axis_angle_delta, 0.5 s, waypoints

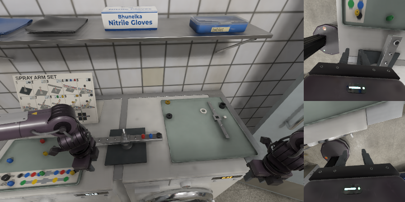R 369 -369 80, 0 0 -100, 4 -100 0, 46. L 351 286 87, 0 0 -100, 98 19 0, 32. Base. Camera 142 14 677, 72 8 -69, 11 -99 0

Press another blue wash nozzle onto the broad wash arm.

right position: 0.0 0.0 0.0
left position: -5.7 18.9 -0.9; rotation: 0.91 0.41 0.07 0.2
base: 0.0 0.0 0.0
